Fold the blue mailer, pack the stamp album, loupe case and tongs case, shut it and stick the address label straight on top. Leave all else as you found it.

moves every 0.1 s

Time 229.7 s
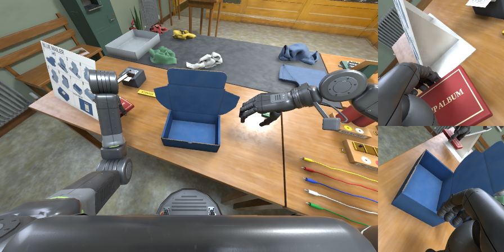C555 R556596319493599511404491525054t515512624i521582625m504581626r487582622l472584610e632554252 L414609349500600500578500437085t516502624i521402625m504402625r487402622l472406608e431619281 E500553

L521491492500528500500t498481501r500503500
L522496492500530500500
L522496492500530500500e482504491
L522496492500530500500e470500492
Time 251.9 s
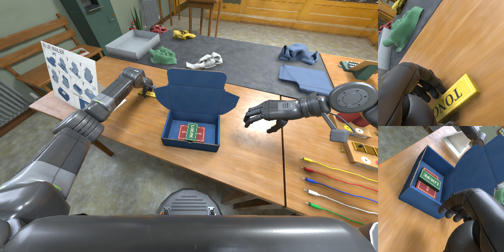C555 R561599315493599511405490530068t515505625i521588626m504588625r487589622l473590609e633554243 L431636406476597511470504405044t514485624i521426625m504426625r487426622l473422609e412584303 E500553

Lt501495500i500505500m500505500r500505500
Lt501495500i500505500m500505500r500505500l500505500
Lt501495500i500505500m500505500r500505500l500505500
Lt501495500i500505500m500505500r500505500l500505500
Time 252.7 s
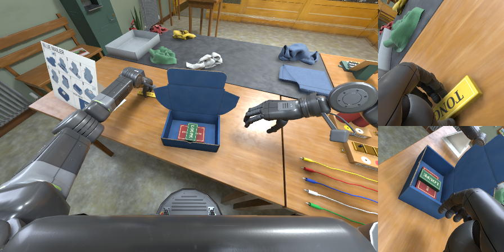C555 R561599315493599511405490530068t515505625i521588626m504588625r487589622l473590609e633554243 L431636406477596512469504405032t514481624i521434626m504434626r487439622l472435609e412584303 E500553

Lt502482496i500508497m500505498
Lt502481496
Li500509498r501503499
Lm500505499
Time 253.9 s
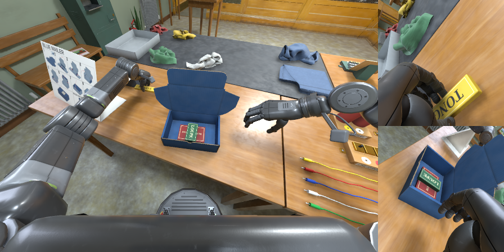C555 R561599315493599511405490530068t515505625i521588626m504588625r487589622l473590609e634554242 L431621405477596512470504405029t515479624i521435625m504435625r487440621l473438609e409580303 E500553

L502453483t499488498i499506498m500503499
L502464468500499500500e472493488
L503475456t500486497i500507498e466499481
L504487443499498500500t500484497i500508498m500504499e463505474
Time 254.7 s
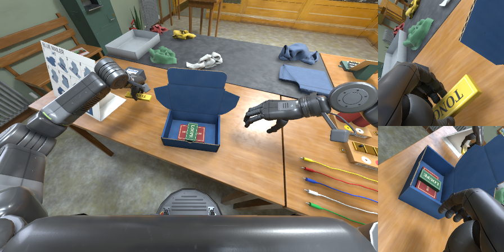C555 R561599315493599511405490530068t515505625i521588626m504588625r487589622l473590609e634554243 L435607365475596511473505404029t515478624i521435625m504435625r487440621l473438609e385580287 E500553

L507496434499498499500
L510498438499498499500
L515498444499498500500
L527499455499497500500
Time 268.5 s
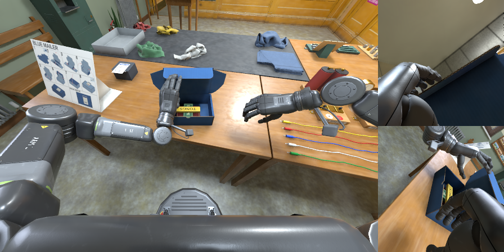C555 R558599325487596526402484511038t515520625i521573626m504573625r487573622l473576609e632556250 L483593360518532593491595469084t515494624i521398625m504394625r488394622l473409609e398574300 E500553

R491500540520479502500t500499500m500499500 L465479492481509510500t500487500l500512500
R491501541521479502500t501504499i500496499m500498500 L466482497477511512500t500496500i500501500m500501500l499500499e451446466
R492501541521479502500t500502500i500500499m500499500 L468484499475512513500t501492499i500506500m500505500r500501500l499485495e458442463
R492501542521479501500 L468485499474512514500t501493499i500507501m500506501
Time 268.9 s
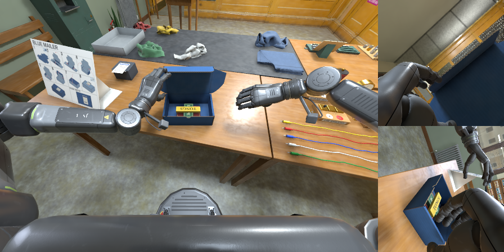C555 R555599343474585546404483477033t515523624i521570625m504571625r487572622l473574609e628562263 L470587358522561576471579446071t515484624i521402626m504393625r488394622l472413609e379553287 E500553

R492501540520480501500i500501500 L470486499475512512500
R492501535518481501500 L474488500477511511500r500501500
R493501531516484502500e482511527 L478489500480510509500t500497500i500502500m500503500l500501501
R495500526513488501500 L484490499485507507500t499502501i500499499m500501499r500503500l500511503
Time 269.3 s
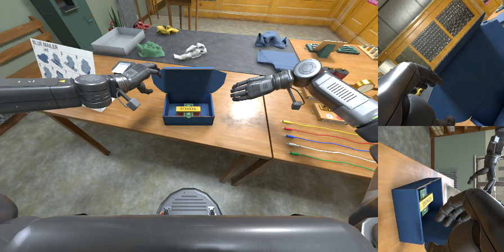C555 R551599358458571557415490449034t515522625i521571625m504571625r487572622l473574609e621568276 L459584357520585549450552431059t516477624i521407626m504399626r488396622l472403606e373533276 E500553

R497500520509492500500 L488492499489505505500t499501501i500504499m500506499r500508500l500509503
R498499517507493500500 L491494499491504505500i500509500m500511500r500512500l500510501
R498499517506494501500 L490495499492503505500i500511500m500512500r500512500l500507499e516464496
R498499519506494501500 L490495500493503504500i500511500m500512500r500512500e511475496
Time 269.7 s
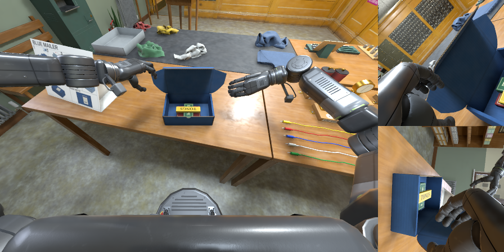C555 R550599366451564559421495439034t515522625i521571625m504571625r487572622l473574609e615570283 L454582356516592536442539428051t515478625i521415626m504410625r488408622l473419610e378517273 E500553

R498499527507494500500 L493496500497504503500i500510500m500512500r500512500l499507499e505489498
R497499534507494500500 L496499501502506502500i500510500m500512500r500512500l499504500e500500500
R497500529504496500500 L497504501505509503500i500506500m500512500r500512500l500504500e496508501
R498499520 L496506502507511504500t500497499i500503499m500500499e495510501
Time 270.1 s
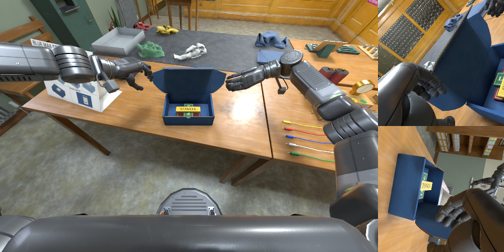C555 R549599378445559560426499432034t515522625i521571625m504571625r487572622l473574609e604571293 L452582357516592535435536433037t515478625i521427626m504425625r488423622l472425609e379515272 E500553

R500498512 L497505502508512504500t500501500i500501500m500501500r500501500l500501500e493513501
R500498505 L497504501508511504500t501500500i500502500m500501500r500502500e489523501
L498504501507510503500t501494499i500505499m500505500e485532500
R500499499 L498504501507510503500t500501500i500500499m500501500r500501500e484538499
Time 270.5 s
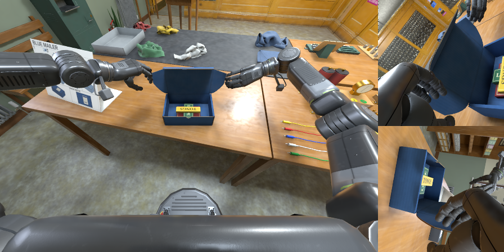C555 R549599382445559560426500433034t515522625i521571625m504571625r487572622l473574609e601570296 L451584358517589542424539448032t515476624i521430625m504427625r488427622l472426609e375524272 E500553

L498504501507510503500t500502500i500498500m500502500r500501500e487538500
L497505502507511504500e489538500
L495507503510515505500e491540500
L494509504513519506500
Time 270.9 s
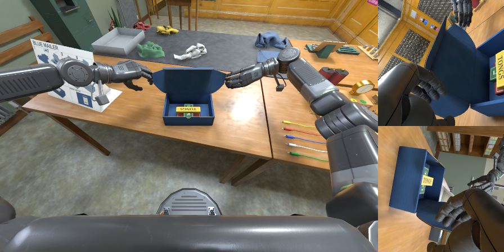C555 R549599382445559560426500433034t515522625i521571625m504571625r487572622l473574609e601570296 L450587360519586548415539465034t515478624i521428625m504429625r488428622l472426609e370539272 E500553

L493510505515522507500
L493509506516523507500
L493510506516524507500
L494510506516524507500
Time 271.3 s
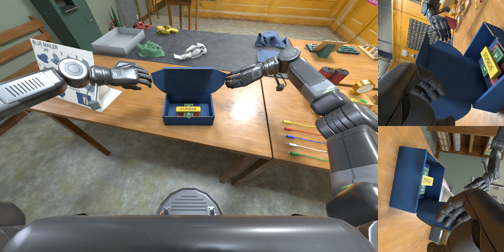C555 R549599382446559560426500433034t515522625i521571625m504571625r487572622l473574609e601570296 L447590363528577557406534501034t515478624i521428625m504429625r488428622l472426609e369554273 E500553

L494511507517524507500
L493511507517523507500e509513513
L493511507516523508500
L493510508516523508500
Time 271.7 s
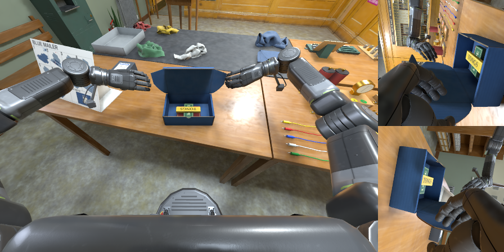C555 R549599382445559560426500433034t515522625i521571625m504571625r487572622l473574609e601570296 L445595366541567562410520539034t515478624i521428625m504429625r488428622l472426609e373560278 E500553

L494510512515521507500
L494509517513519507500e522516525
L496506523510514505500e526516527
L497504527506509504500
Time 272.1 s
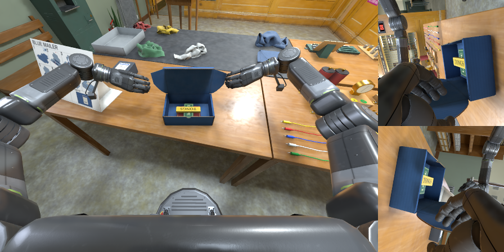C555 R549599382446559560426500433034t515522625i521571625m504571625r487572622l473574609e601570296 L443598373553559561423503563034t515478624i521428625m504429625r488428622l472426609e381566287 E500553

L499501525503505502500
L500499519
L500499510
L500498503
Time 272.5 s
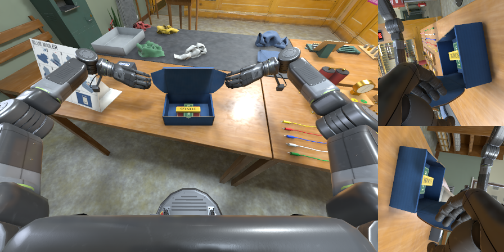C555 R549599382445559560426500433034t515522625i521571625m504571625r487572622l473574609e601570296 L442599381555559560426501567034t515478624i521428625m504429625r488428622l472426609e389566295 E500553

hold
hold
hold
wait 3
R501499499 L501498499
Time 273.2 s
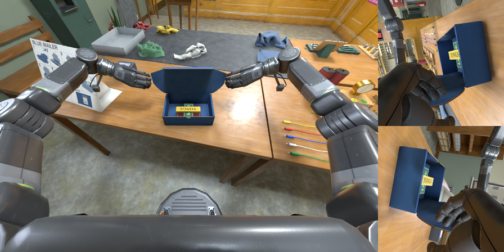C555 R549599382445559560426500433034t515522625i521571625m504571625r487572622l473574609e601570296 L442599381554559560425500567034t515478624i521428625m504429625r488428622l472426609e389566295 E500553

hold
hold
hold
R493498500501500500500 L507499501501500500500
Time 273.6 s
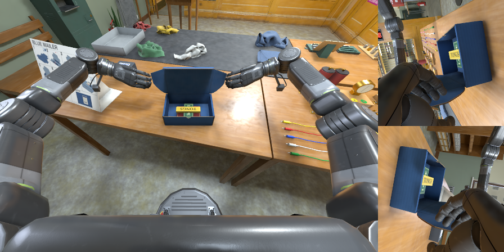C555 R549599382445559560426500433034t515522625i521571625m504571625r487572622l473574609e601570296 L443599381554559560425500567034t515478624i521428625m504429625r488428622l472426609e390566295 E500553

R485499501501501501500 L516499504
R477499502501501501500 L524500505501501499500
R475499502 L527499504
R478499501 L524499502
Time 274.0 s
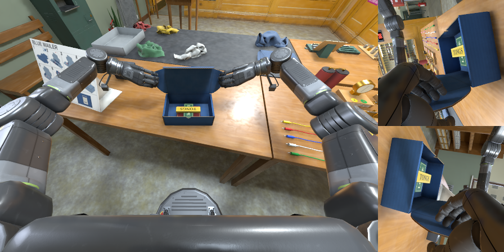C555 R540599383446558561425500433034t515522625i521571625m504571625r487572622l473574609e599571297 L452599384555557560426500567034t515478624i521428625m504429625r488428622l472426609e393567298 E500553

R484499499 L517499500
R492499499 L508499498
L503499498
hold
L500499499
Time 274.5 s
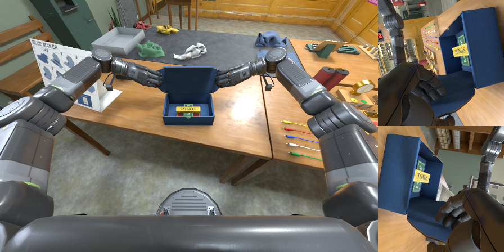C555 R537599383446558561425500433034t515522625i521571625m504571625r487572622l473574609e598572298 L456599384555557561426500567034t515478624i521428625m504429625r488428622l472426609e395568299 E500553

hold
Rt500506500i500497501m500495500r500495500l500495500 Lt500496500i500504500m500504500r500505500l500505500
hold
Rt500506500i500496500m500495500r500495500l500495500 Lt500496500i500504500m500505500r499500500l500505500
Rt500501500i500493500m500495500r500499500l500495500 Lt500496500i500504500m500504500r500498500l500505500
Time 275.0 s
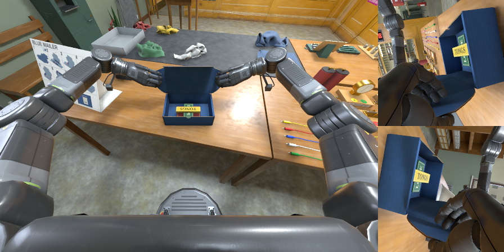C555 R537599383445558561425500433024t515527625i521567626m504565625r487568622l473569609e598572298 L456599384555557561426500567026t515474624i521433625m504434625r487431622l472432609e395568299 E500553

Rm500495500l500495500 Li500504500m500504500l500505500
Ri500494500m500495500l500495500 Lt500496500i500504500m500505500l500505500
Ri500493500m500499500l500495500 Lt500502500i500505500m500505500l500505500
Ri500494500l500495500 Li500505500m500499500l500505500
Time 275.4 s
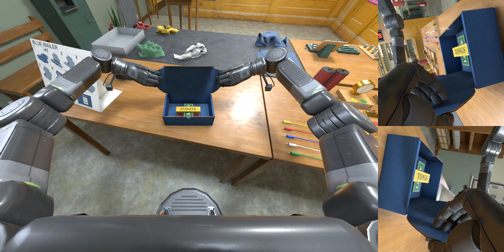C555 R537599383445558561425500433019t515526625i521559626m504562626r487568622l472562609e598572298 L456599384555557560426500567021t515474624i521438625m504437626r488430622l472438609e395568299 E500553

Ri500493499l500495500 Li500505500l500505500
Ri500493500l500495500 Li500505500m500498500l500501500
Rt501507498i500497499m500498499r501499500l500499500 Li500505500l500499500
Rt501516496i500495497m500496499r501498499l500499500 Lt500499500i500505500
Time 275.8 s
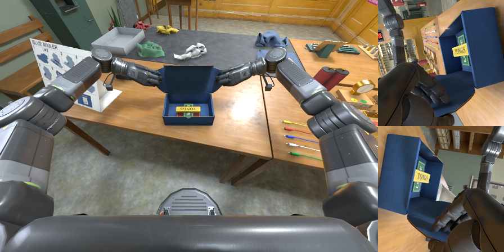C555 R537599383445558561426500433013t515528624i521551625m504561625r488567622l472559610e598572298 L456599384555557561426500567020t515475624i521445626m504436626r488430622l472439609e395568299 E500553

Rt502523493i499492495m500494498r500497499l500498499 Li500505500
Rt502521493i499492496m500494497 Lt500495499i500502499m500502499r500501500l500501500
Ri499491496m501492496l501497499 Lt501486497i499505498m500504499r500502499
Rt502515495i499490496m501492497r500499500 Lt502478494i499508496m500506498r500503499l500502499
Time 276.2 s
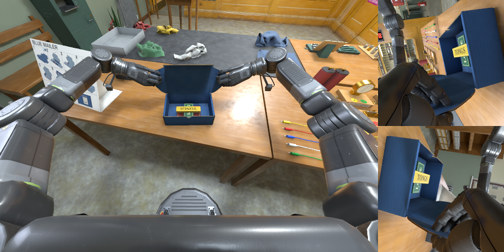C555 R537599383445558561426500433005t515536623i520551624m504559624r487565621l473558609e598572298 L456599384555557560426500567010t516469623i521449625m504438625r488431621l472440609e395568299 E500553

Rl500498500 Lt502480494i499508496
Ri500489495 Lt501483495i499512495m500506498
Rt502516494i500488495r500499500 Lt501487495i499514494r500501500
Lt501487496r500501500
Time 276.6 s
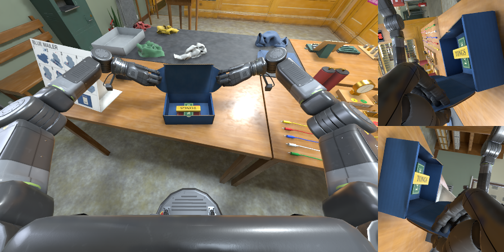C555 R537599383445558561426500433003t515536623i521550624m505558624r487564621l473557609e597572298 L456599384555557560426500568004t515464622i520449625m504441624r488433621l473441609e395568299 E500553

Lt502486495i500515494m500505498r500501500
Lt502485495i500514494r500501500
hold
hold
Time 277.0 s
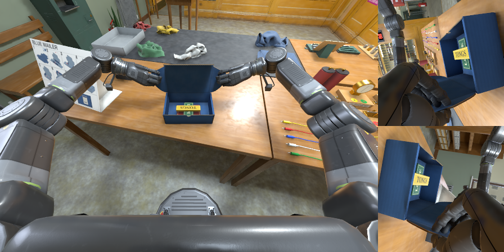C555 R537599383445558561426500433003t515536623i520550624m505557624r487563621l473557609e597572298 L456599384556558560426500568003t515465623i521450625m504442624r488434621l473441609e395568299 E500553

Lt502483494m500504499r500501500
R500498499500501500500
R498498499500505500500e506498497 L501498498500494501500
R496498498500508499500 L501498496500489501500
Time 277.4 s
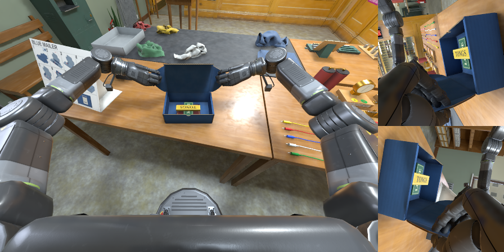C556 R537599383448558563423500436003t515536623i520550624m505557624r487563621l473557609e598571297 L456599383552558562423500564003t514464623i521450625m504443624r488435621l472441609e394568298 E500553

R495499493500510499500 L503499491500488501500
R494499489500511500500 L505499487500488500500t504483494i499514494r500501500
R493499486500514500500t503517494r500499500l499498500 L508499485500486500500
R490499485500517500500 L511498485500484500500
